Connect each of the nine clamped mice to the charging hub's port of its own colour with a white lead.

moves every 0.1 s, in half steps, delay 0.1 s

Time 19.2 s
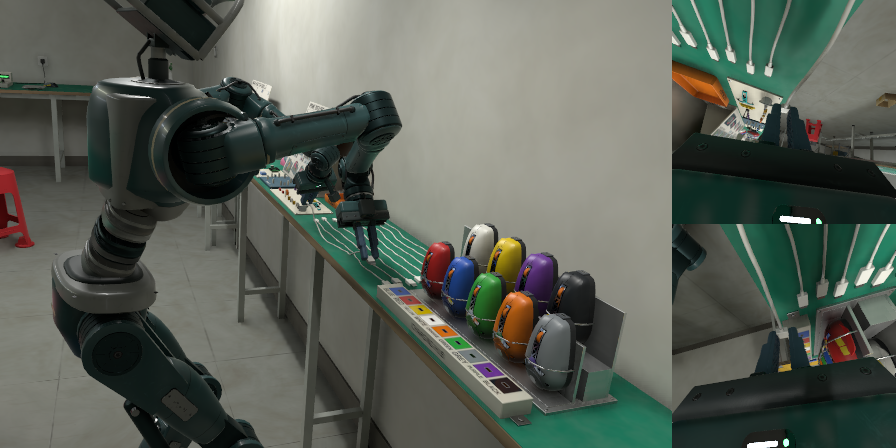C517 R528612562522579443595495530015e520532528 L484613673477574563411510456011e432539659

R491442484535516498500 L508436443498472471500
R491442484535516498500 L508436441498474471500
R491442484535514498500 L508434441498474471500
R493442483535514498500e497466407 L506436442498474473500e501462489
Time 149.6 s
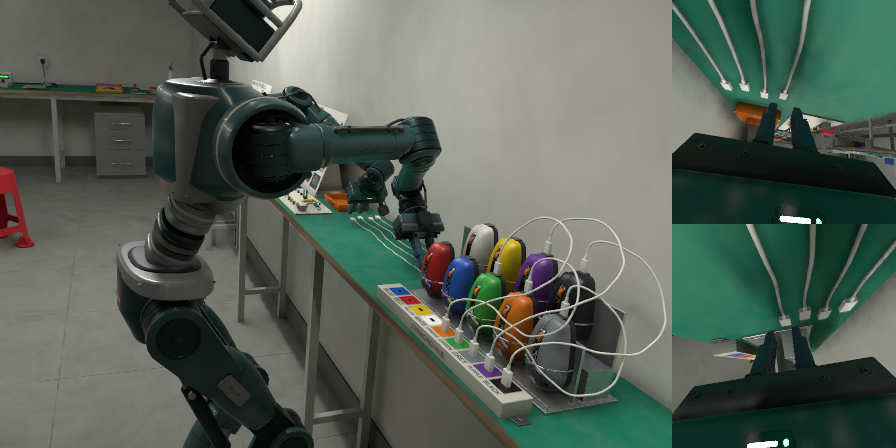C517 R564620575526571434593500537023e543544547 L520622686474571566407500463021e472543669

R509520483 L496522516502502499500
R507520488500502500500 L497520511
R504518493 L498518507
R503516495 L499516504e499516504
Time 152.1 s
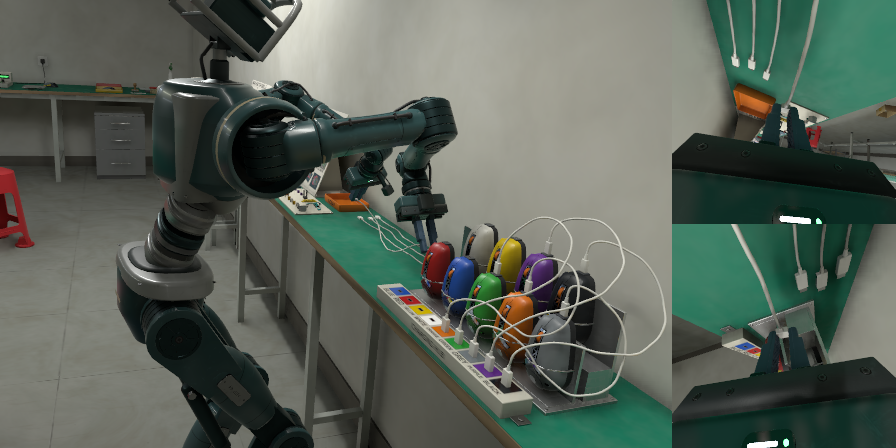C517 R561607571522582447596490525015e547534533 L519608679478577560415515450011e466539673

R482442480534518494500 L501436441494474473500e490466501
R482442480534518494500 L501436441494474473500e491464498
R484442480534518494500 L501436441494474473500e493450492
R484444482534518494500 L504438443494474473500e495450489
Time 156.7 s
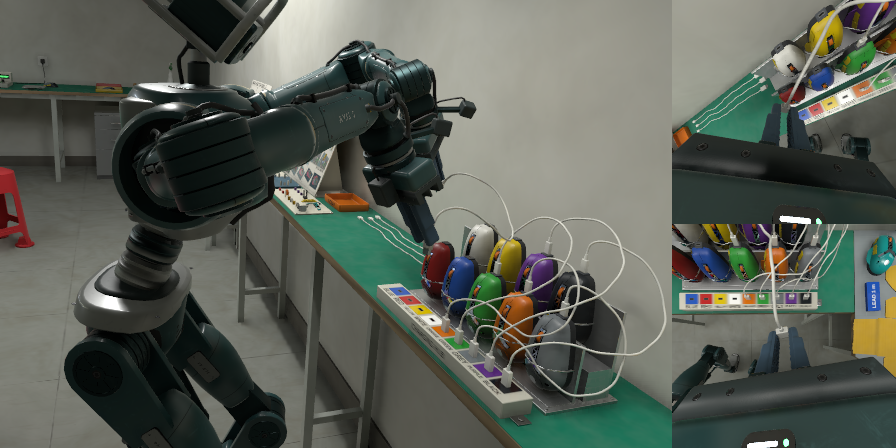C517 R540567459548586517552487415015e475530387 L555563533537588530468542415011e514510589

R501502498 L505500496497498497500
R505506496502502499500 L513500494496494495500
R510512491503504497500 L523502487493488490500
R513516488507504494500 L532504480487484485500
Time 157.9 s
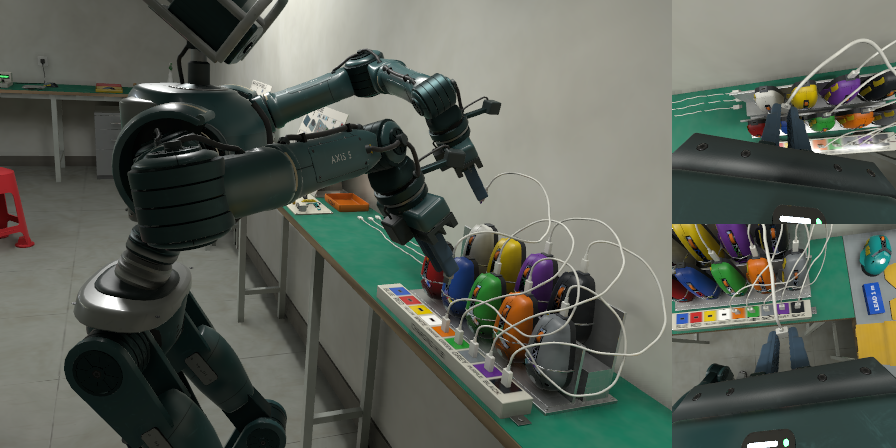C517 R548576452557579521544492411015e469538383 L575565523555580525510523403011e518515579

R519524480508504493500 L551512481481476479500e508518472
R517524480508506493500 L548520486483478478500
R520522482508506493500 L541530492486482481500
R520522482507506496500 L533536499490488486500
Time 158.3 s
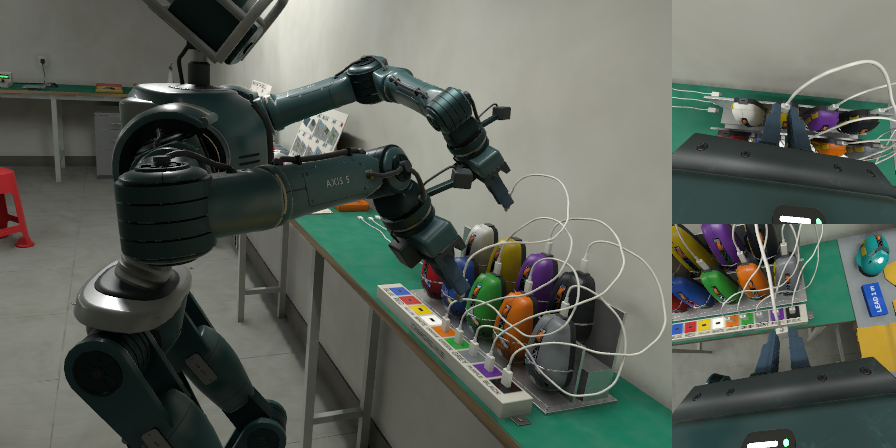C517 R552580448561575524541496409015e466541382 L585567518562574525529508405011e519518572

R518520484507506494500 L523536501493492492500
R512516486507504494500 L514532504496496495500
R509512489505502496500 L507524502
R507508494 L503514503
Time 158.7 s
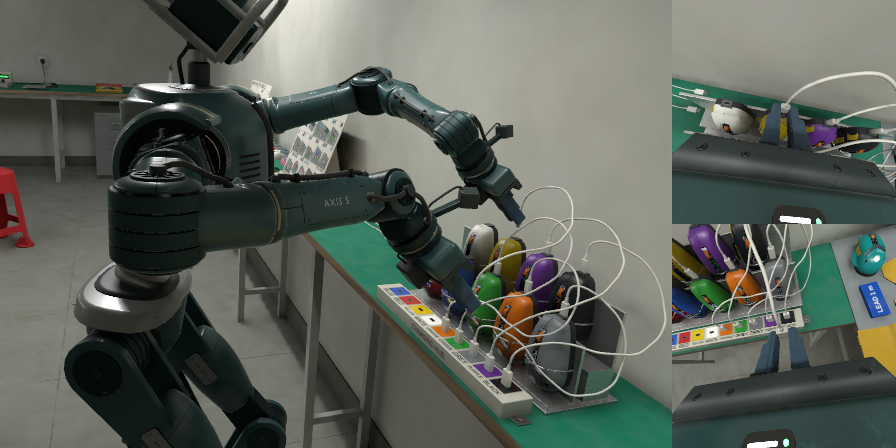C517 R556584445565572525537499407015e464544381 L590574518565571526536501407011e521523571

R504504499500502500500
hold
hold
hold
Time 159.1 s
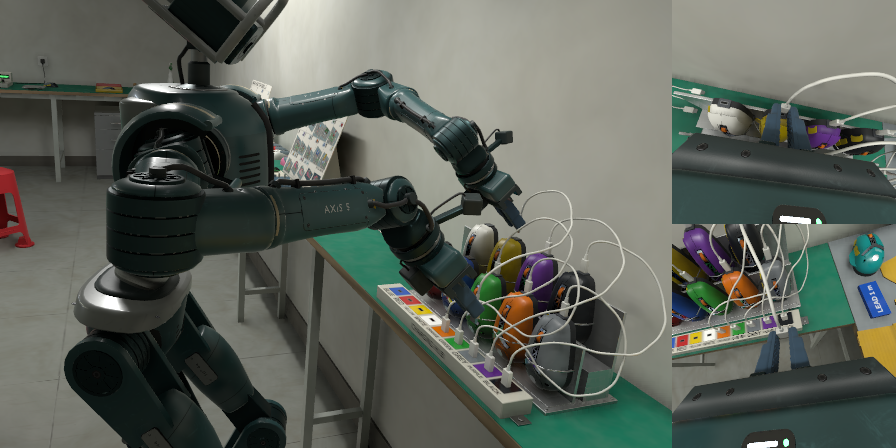C517 R557586444566571525536500407015e464544381 L590577519566571526536500407011e522524571

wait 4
L500502500500498500500
L500504500
L498508501
L498508501
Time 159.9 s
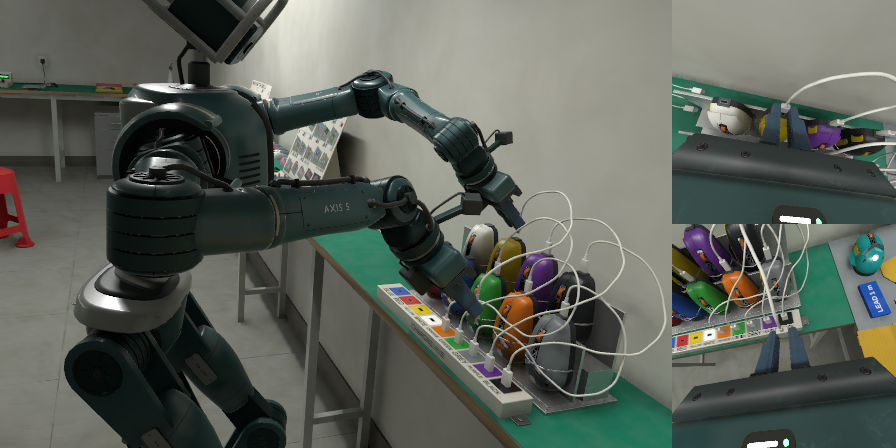C517 R557586444566571525536500407015e464544381 L590577519566571526537500407011e522525571

L500512500
L500514500
L500518500
L498518501
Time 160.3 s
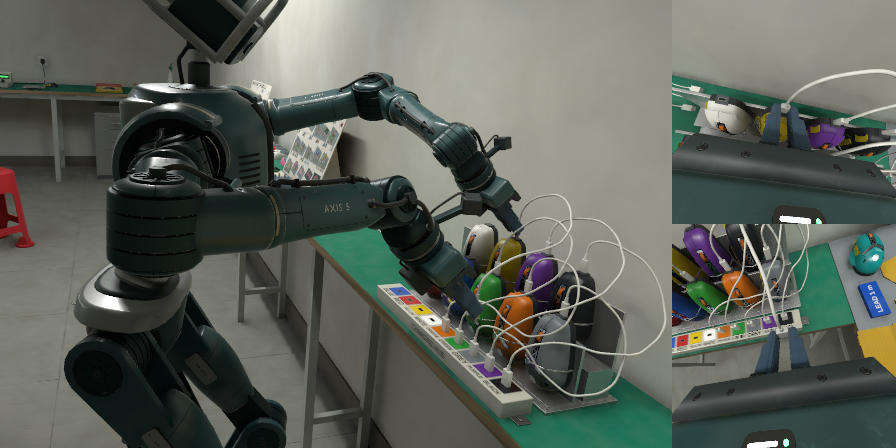C517 R557586444566571525536500407015e464544381 L590579519566571526537500407011e522526571

L498522501e501504498
L498526499
L498526499
hold
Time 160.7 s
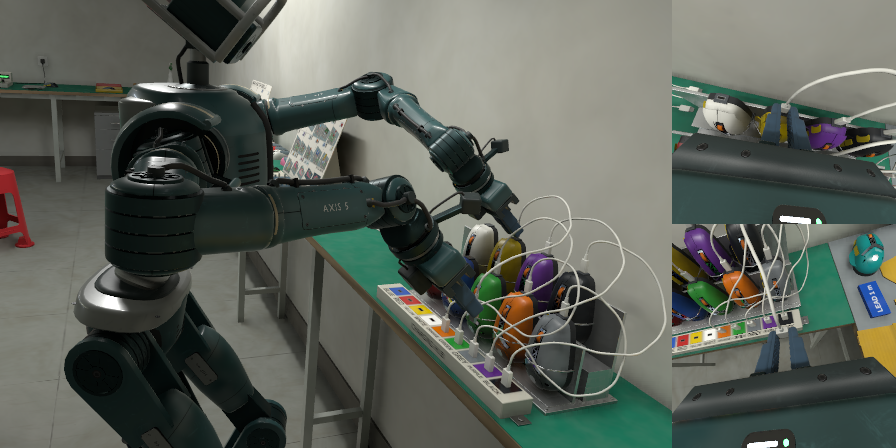C517 R556586444566571525536500407015e464544381 L590581519567569527537500407011e522526571

R502500501 L500514500
L500508500
L500502500
L500498500
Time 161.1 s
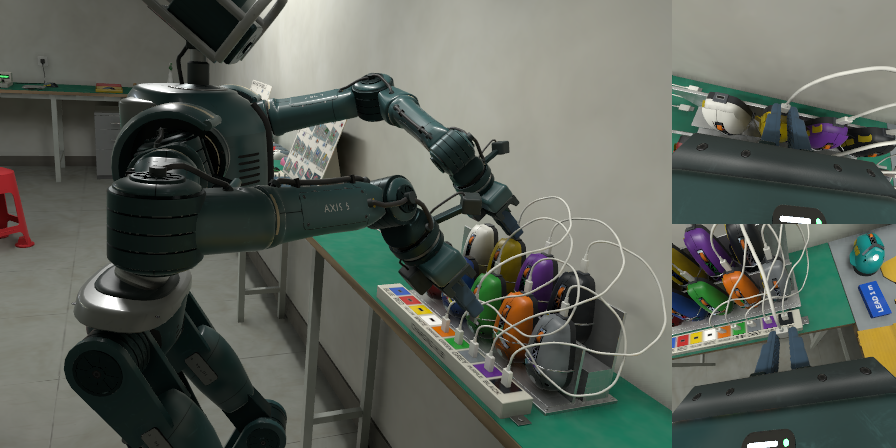C517 R557586444566571525536500407015e464544381 L590581519567570526537500407011e522526571

L500496500
hold
hold
L500496500499500498515
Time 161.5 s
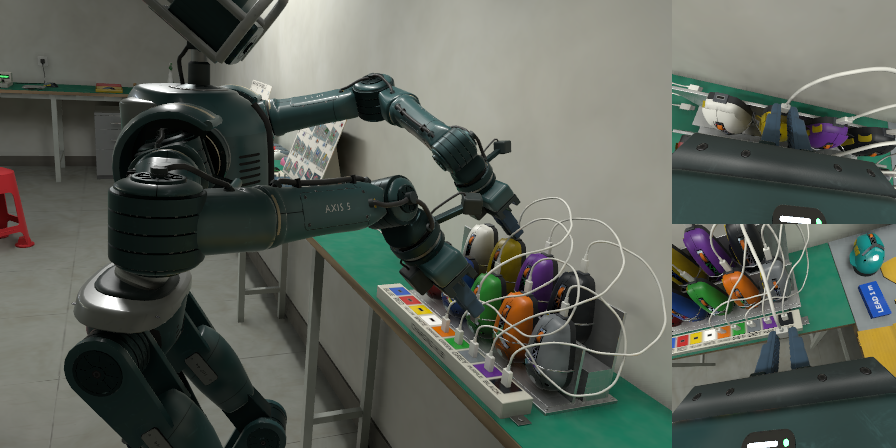C517 R557586444566571525536500407015e464544381 L590581519565571526537500407011e522526571

hold
hold
hold
L498498499
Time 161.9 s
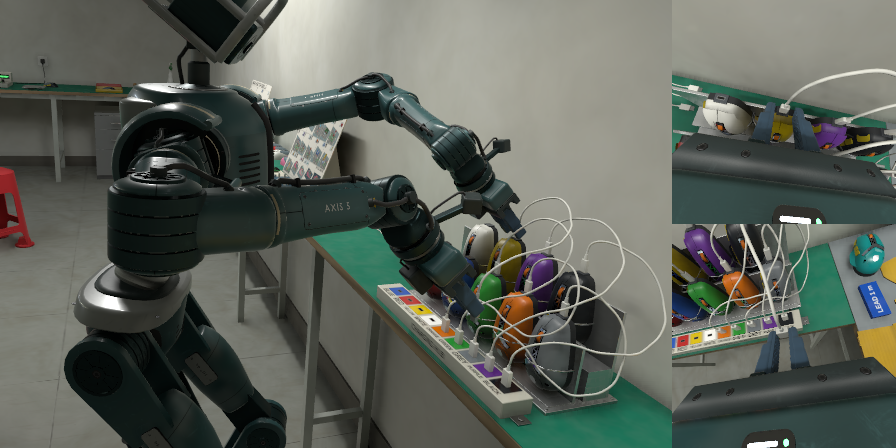C517 R557586444566571525536500407015e464544381 L590580519566571526537500407026e522526571

L493494496
R498500501 L484484494
R497502505 L477476492
R495504518 L468470497501500502500
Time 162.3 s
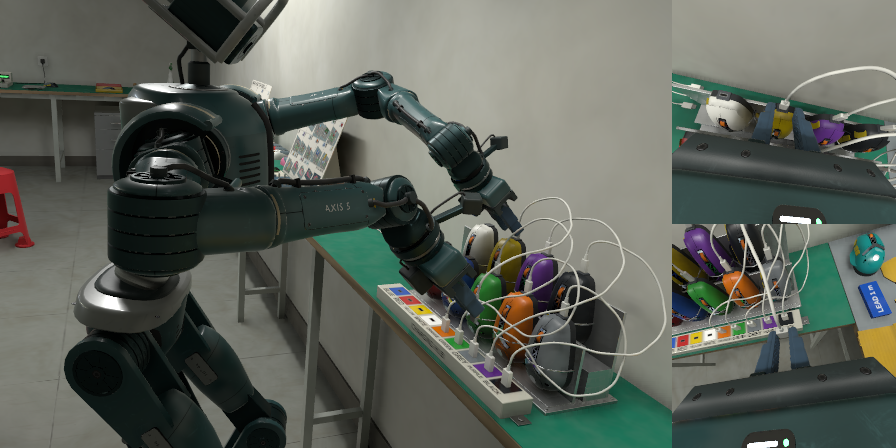C517 R557586444566571525536500407015e464544381 L588578518566570526537500407026e522525571

R492508536 L460468506504504505500
R487512556 L455470526507508508500e487466535
R482518579 L453478545510512512500
R478522594e572484524 L454484562513516515500
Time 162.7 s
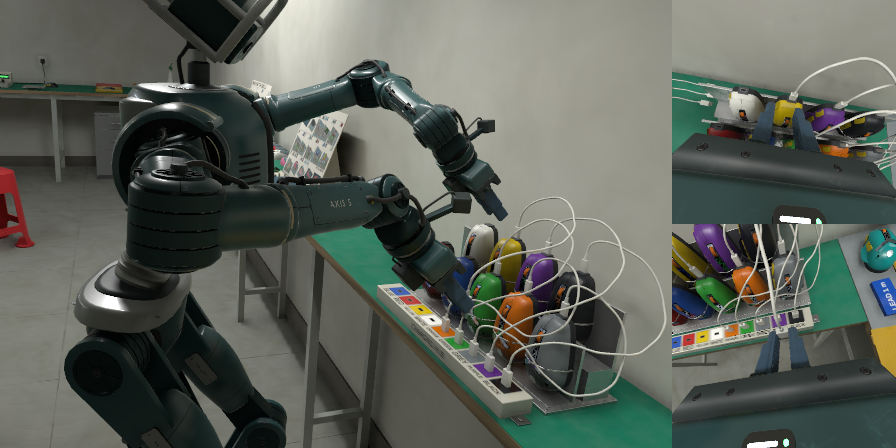C517 R555588453566571525536500407015e468543382 L580572520564572525533504406026e520520575

R474524604e589484538 L453490574514520519500
R475522605e595488545 L453490581515520521500
R473524606e601496558 L452490583515520521500
R473524606501500498500e602502570 L450490584516520520500
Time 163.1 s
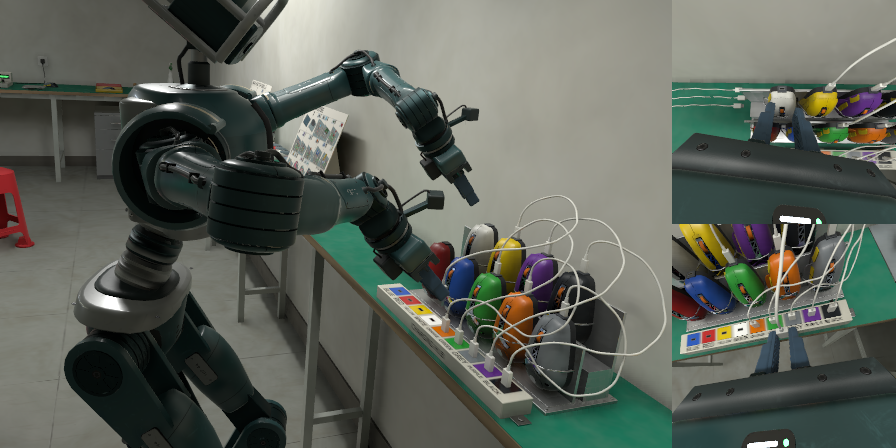C517 R549593474565571526537500407015e485540390 L570569536558578524518517403026e516515591

R475522605 L452492583516520520500
R476524607 L452492583516520520500e458494577
R481524604 L452490583515520521500e455494574
R491528595 L452490583515520521500e451500573
